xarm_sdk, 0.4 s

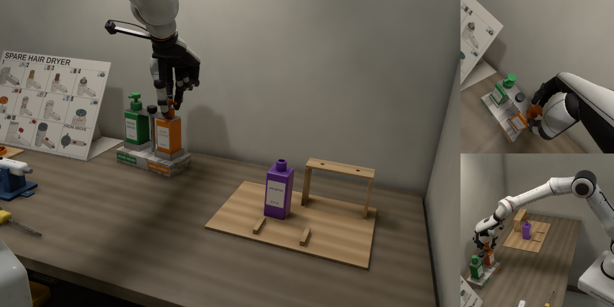R 710 313 1008, 0 -1 -100, 83 55 -1, 39, tips 21 36 176, 34 96 178, 9 96 178, -14 57 94, -31 56 84. Base. Camera 61 -552 1306, 67 65 -37, 71 -71 4
arm.set_servo_cartesian([710.4, 313.4, 1008.3, -179.7, 0.5, 123.6])
arm.set_gripper_position(242)
arm.move_thumb(21.1, 36.3, 176.2)
arm.move_index(33.8, 96.2, 178.2)
arm.move_middle(9.1, 96.5, 177.8)
arm.move_ring(-13.7, 56.9, 93.9)
arm.move_little(-30.6, 56.0, 84.1)
base.move(0.0, 0.0, 0.0)

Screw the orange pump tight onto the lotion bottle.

arm.set_servo_cartesian([711.0, 313.0, 1008.3, -179.8, 0.1, 145.4])
arm.move_thumb(21.2, 35.9, 176.1)
arm.move_index(33.8, 96.3, 178.1)
arm.move_middle(9.1, 96.5, 177.7)
arm.move_ring(-13.8, 56.9, 94.1)
arm.move_little(-29.8, 55.2, 84.4)
base.move(0.0, 0.2, 0.0)
